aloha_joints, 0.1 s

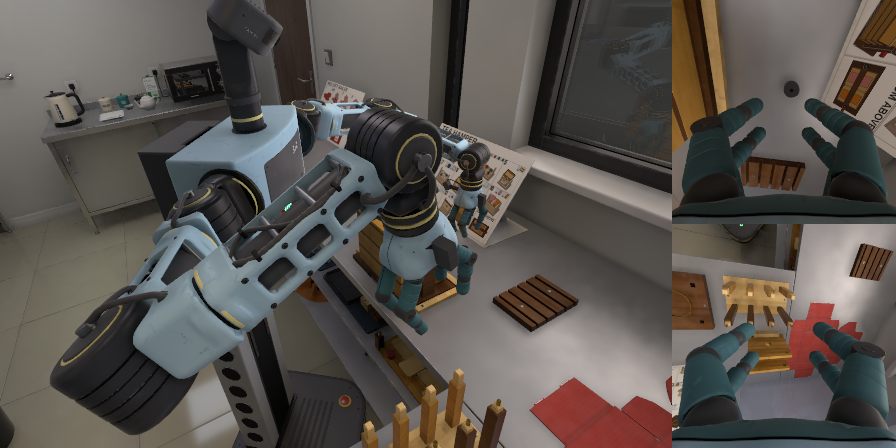R joints 106 78 -75 117 106 -101 -6, 412 -299 404, 20 15 -97, 64 73 24, 59, tips 18 -38 131, 19 38 131, -19 38 131, -19 -38 131. L joints 73 56 -89 84 -97 75 78, 515 325 102, 1 -2 -100, 65 76 -1, 42, tips 19 29 131, 19 -29 131, -19 -29 131, -19 29 131. Torso joints 782. Base. Camera 403 -662 753, -24 81 -54, 97 23 -9
[1.277, 0.977, -1.551, 1.462, -1.694, 1.311, 1.361, 0.38, 0.019, 0.029, 0.131, 0.019, -0.029, 0.131, -0.019, -0.029, 0.131, -0.019, 0.029, 0.131, 1.849, 1.359, -1.310, 2.034, 1.858, -1.762, -0.097, 0.53, 0.018, -0.038, 0.131, 0.019, 0.038, 0.131, -0.019, 0.038, 0.131, -0.019, -0.038, 0.131, 0.782, 0.000, 0.000, 0.000]

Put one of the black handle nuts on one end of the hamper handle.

[1.204, 0.862, -1.576, 1.272, -1.723, 1.224, 1.330, 0.38, 0.019, 0.029, 0.131, 0.019, -0.029, 0.131, -0.019, -0.029, 0.131, -0.019, 0.029, 0.131, 1.849, 1.362, -1.309, 2.036, 1.861, -1.762, -0.097, 0.53, 0.018, -0.037, 0.131, 0.019, 0.038, 0.131, -0.019, 0.038, 0.131, -0.019, -0.038, 0.131, 0.782, 0.000, 0.000, 0.000]
